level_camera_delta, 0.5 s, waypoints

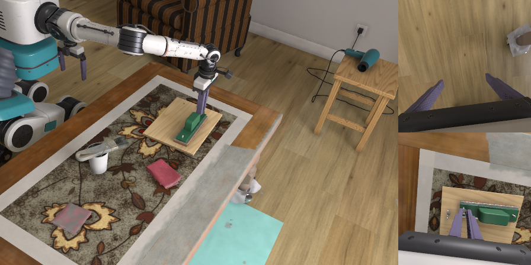R 127 956 1255, 0 100 0, -45 0 -89, 13. L -510 1154 1717, 0 100 0, 87 0 -48, 128. Base. Camera 1528, 8 65 76, 99 -12 0

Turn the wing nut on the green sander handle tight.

R500500501500634500499 L500500500 B500500500
